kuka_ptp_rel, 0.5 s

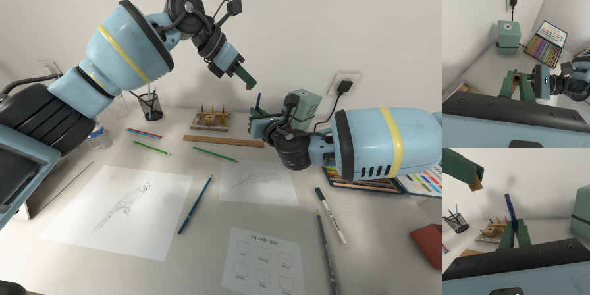R joints 147 26 -123 106 -4 -55 -58, 704 -50 125, 94 34 -9, 34 -94 -2, 10. L joints 131 16 -64 66 -82 69 -21, 689 -17 225, 26 -72 -65, -94 -34 0, 15. Torso joints 208. Base. Camera 258 10 369, 73 9 -68, 12 -99 0

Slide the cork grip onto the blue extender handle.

R: PTP_REL {A1 0.01, A2 -0.05, A3 0.00, A4 -0.01, A5 0.05, A6 -0.03, A7 -0.03}
R: GRIP(0.0)
L: PTP_REL {A1 0.62, A2 -4.30, A3 -0.52, A4 -5.10, A5 -0.59, A6 -0.81, A7 -1.18}
L: GRIP(0.0)
